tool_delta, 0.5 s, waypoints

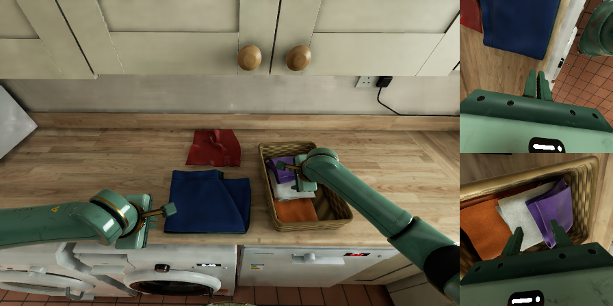R 231 559 416, -2 88 47, -3 -47 88, 56. L -209 497 223, 0 93 37, 1 37 -93, 5. Base. Head 0 46. Camera 1583, 0 72 70, 100 0 0

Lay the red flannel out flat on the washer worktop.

R501500434 L500500500500500500503
